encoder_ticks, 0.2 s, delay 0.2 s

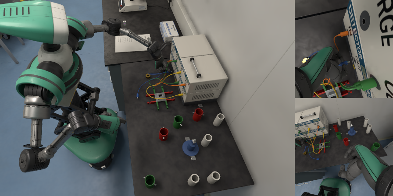R joints 9 60 31 128 92 -93 60, 391 -272 268, -11 67 -73, 94 -16 -30, 14, tips 17 27 106, 17 67 108, 7 44 74, -10 40 66, -21 40 59. L joints 72 48 -70 87 62 -67 164, 648 212 60, 63 -55 -55, 17 -59 79, 1, tips 17 -35 106, 18 -57 108, 7 -45 62, -10 -44 56, -22 -42 51. Torso joints 229. Base. Camera 585 -685 1016, -6 58 -82, 100 9 -1
2153,2731,2406,3509,3099,988,2732,14,17,27,106,17,67,108,7,44,74,-10,40,66,-21,40,59,2870,2592,1247,3037,2753,1285,3916,1,17,-35,106,18,-57,108,7,-45,62,-10,-44,56,-22,-42,51,229,0,0,2048

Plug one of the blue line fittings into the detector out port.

2154,2731,2405,3508,3099,988,2731,14,17,27,106,17,67,107,7,44,74,-10,40,66,-21,40,59,2896,2552,1229,2962,2763,1295,3892,0,19,-49,99,21,-43,100,7,-45,62,-10,-44,56,-22,-42,51,229,0,0,2048
